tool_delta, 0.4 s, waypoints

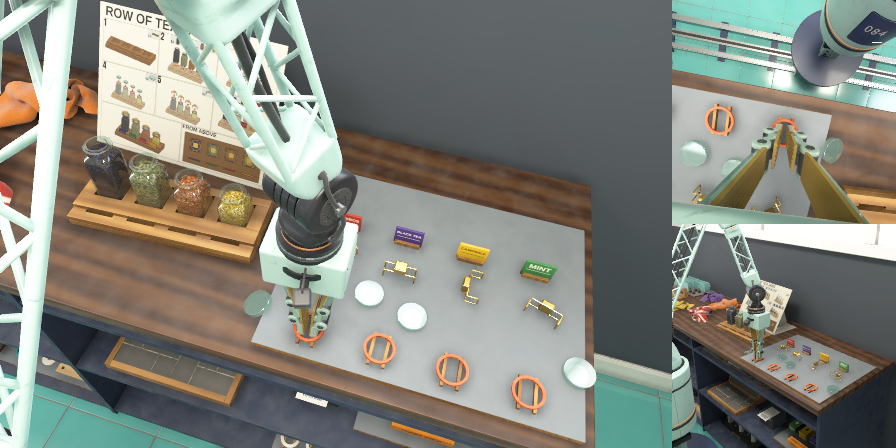R -14 790 412, 0 100 0, -97 0 24, 13. Base. Camera 1656, 3 78 62, 100 -4 0

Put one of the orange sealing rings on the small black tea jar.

R490549467500500500501 B500500500
